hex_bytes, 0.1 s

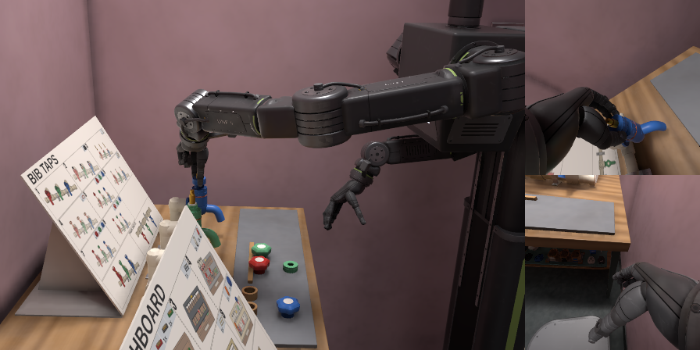R 231 595 1329, 8 84 -53, -88 31 36, 81, tips 13 -10 103, 18 89 104, 3 90 105, -11 90 102, -24 88 86. L -134 426 1183, 0 100 -2, 22 -2 -98, 23, tips 14 -19 105, 20 -55 105, 5 -55 105, -8 -36 47, -18 -36 42. Camera 570, 1 33 94, 100 -3 0

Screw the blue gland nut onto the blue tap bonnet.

8008008008008008000008008008008008008008008008008008008008008008008058007FE80D7FE8D1E3F800800800800800800800800800800800800800800800
